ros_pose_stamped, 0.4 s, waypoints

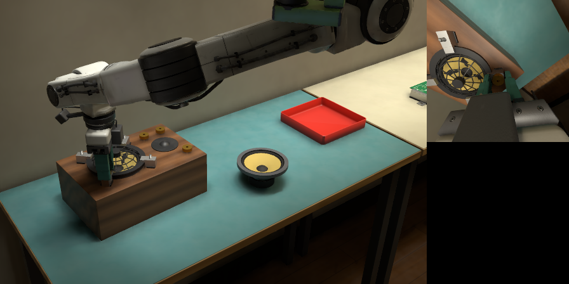R 862 54 959, 0 0 -100, -27 96 0, 32. Base. Camera 329 967 1650, 25 -82 -51, -96 -29 0
pose: {position: {x: 0.8624, y: 0.0542, z: 0.9588}, orientation: {x: -0.137, y: 0.991, z: 0.001, w: 0.000}}
gripper: {position: 0.0320}
base: {forward: 0.0000, left: 0.0000, turn_left: 0.000}

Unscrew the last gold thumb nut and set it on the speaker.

pose: {position: {x: 0.8629, y: 0.0548, z: 0.9582}, orientation: {x: 0.033, y: 0.999, z: 0.001, w: 0.000}}
gripper: {position: 0.0160}
base: {forward: 0.0001, left: -0.0001, turn_left: 0.000}
